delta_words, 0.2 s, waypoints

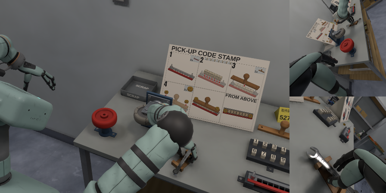R 176 808 713, 8 100 0, 86 -7 -50, 24, tips 12 21 105, 17 58 106, 3 58 106. L -372 626 864, 0 100 -1, -96 0 -27, 81, tips 13 10 103, 18 -89 104, 3 -90 105. Base. Camera 1682, 2 60 80, 100 -3 0

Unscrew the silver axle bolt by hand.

R left 1 up 13 away 1t500500500i500500500m500500500 L right 0t500500500i500500500 B500500500
